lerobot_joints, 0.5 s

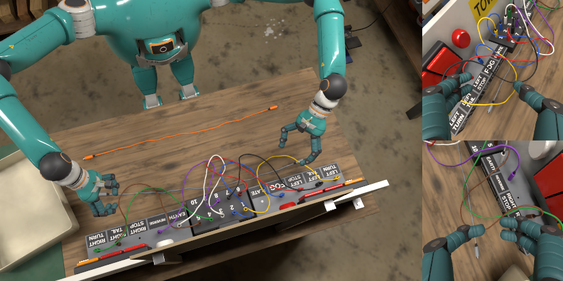R joints 129 76 -114 83 -53 51 -140, 635 -271 124, 32 34 -89, 91 -38 18, 22, tips 0 -20 130, 12 19 130, -12 19 131. L joints 125 80 -110 79 -41 46 -151, 660 293 154, 43 -47 -77, -87 -45 -21, 70, tips 0 44 144, 12 -43 145, -12 -43 145. Torso joints 418. Base. Camera 884 -59 1110, -33 12 -94, 30 95 1
{"right_j1.pos": 128.9, "right_j2.pos": 76.0, "right_j3.pos": -113.6, "right_j4.pos": 83.0, "right_j5.pos": -52.7, "right_j6.pos": 50.7, "right_j7.pos": -139.9, "right_grip.pos": 18, "right_thumb_x.pos": 0.0, "right_thumb_y.pos": -20.4, "right_thumb_z.pos": 129.6, "right_index_x.pos": 11.5, "right_index_y.pos": 18.7, "right_index_z.pos": 130.4, "right_middle_x.pos": -11.5, "right_middle_y.pos": 19.2, "right_middle_z.pos": 130.6, "left_j1.pos": 125.4, "left_j2.pos": 80.2, "left_j3.pos": -110.4, "left_j4.pos": 78.7, "left_j5.pos": -40.9, "left_j6.pos": 46.0, "left_j7.pos": -151.5, "left_grip.pos": 55, "left_thumb_x.pos": 0.0, "left_thumb_y.pos": 44.0, "left_thumb_z.pos": 144.1, "left_index_x.pos": 11.5, "left_index_y.pos": -42.9, "left_index_z.pos": 145.2, "left_middle_x.pos": -11.5, "left_middle_y.pos": -42.7, "left_middle_z.pos": 145.3, "t1.pos": 418.3, "forward.pos": 0.0, "left.pos": 0.0, "turn_left.pos": 0.0}

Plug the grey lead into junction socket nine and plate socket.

{"right_j1.pos": 128.8, "right_j2.pos": 70.6, "right_j3.pos": -119.0, "right_j4.pos": 80.7, "right_j5.pos": -59.5, "right_j6.pos": 65.1, "right_j7.pos": -140.6, "right_grip.pos": 17, "right_thumb_x.pos": 0.0, "right_thumb_y.pos": -20.4, "right_thumb_z.pos": 129.5, "right_index_x.pos": 11.5, "right_index_y.pos": 18.1, "right_index_z.pos": 130.5, "right_middle_x.pos": -11.5, "right_middle_y.pos": 19.2, "right_middle_z.pos": 130.6, "left_j1.pos": 124.5, "left_j2.pos": 65.6, "left_j3.pos": -115.5, "left_j4.pos": 55.0, "left_j5.pos": -50.8, "left_j6.pos": 75.8, "left_j7.pos": -163.0, "left_grip.pos": 56, "left_thumb_x.pos": 0.0, "left_thumb_y.pos": 44.3, "left_thumb_z.pos": 144.1, "left_index_x.pos": 11.5, "left_index_y.pos": -42.8, "left_index_z.pos": 145.5, "left_middle_x.pos": -11.5, "left_middle_y.pos": -42.7, "left_middle_z.pos": 145.5, "t1.pos": 418.2, "forward.pos": 0.1, "left.pos": 0.2, "turn_left.pos": 0.0}
